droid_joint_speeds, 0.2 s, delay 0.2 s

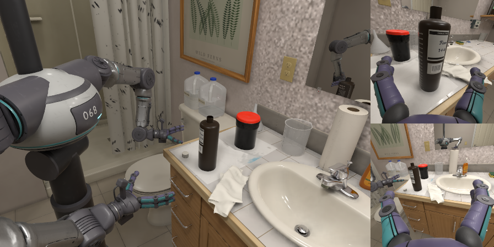R joints 97 53 33 126 87 -47 -112, 295 -66 277, 47 88 0, 88 -47 0, 83, tips 0 -59 90, 8 58 91, -8 58 92. L joints 51 71 44 101 -65 95 66, 256 372 155, 98 20 0, 20 -98 0, 83, tips 0 59 90, 8 -58 92, -8 -58 92. Torso joints 460. Camera 456 -468 654, -19 87 -46, 97 22 1

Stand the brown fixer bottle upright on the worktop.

[0.00, 0.00, 0.00, 0.00, 0.00, 0.00, 0.00, 0.00, 0.000, 0.000, 0.000, 0.000, 0.000, 0.000, 0.000, 0.000, 0.000, 0.00, 0.00, 0.00, 0.00, 0.00, 0.00, 0.00, 0.00, 0.000, 0.000, 0.000, 0.000, 0.000, 0.000, 0.000, 0.000, 0.000, 0.000]
